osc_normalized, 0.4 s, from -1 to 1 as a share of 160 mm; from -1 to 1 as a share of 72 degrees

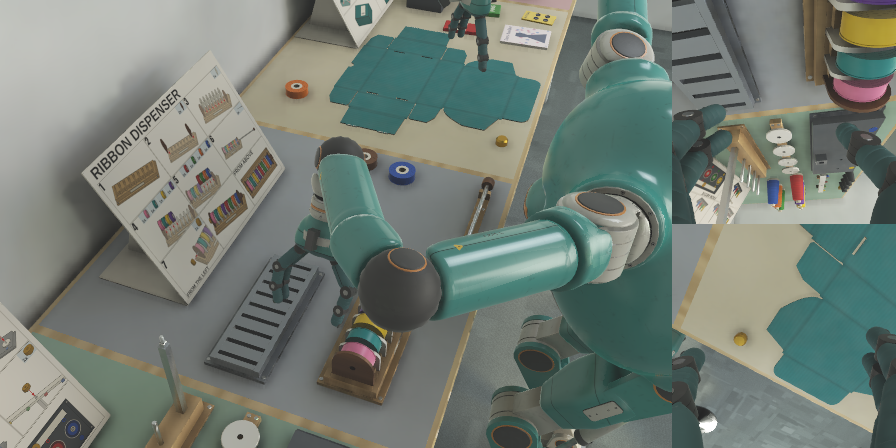R 380 -401 983, 0 0 -100, 57 -82 0, 126, tips 0 -75 146, 12 74 147, -12 74 147. L 462 339 908, 5 47 -88, -98 21 6, 88, tips 0 52 146, 12 -54 146, -12 -51 146. Base. Camera 171 992 1750, 26 -68 -68, -94 -35 -1

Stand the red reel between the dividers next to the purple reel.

[0.000, 0.000, 0.000, 0.000, 0.000, 0.000, -1.00, 0.000, 0.000, 0.000, 0.000, 0.000, 0.000, 0.000, 0.000, 0.000, 0.000, 0.000, 0.000, 0.000, 0.000, 0.000, -0.39, 0.000, 0.000, 0.000, 0.000, 0.000, 0.000, 0.000, 0.000, 0.000, 0.238, 0.302, -0.015]
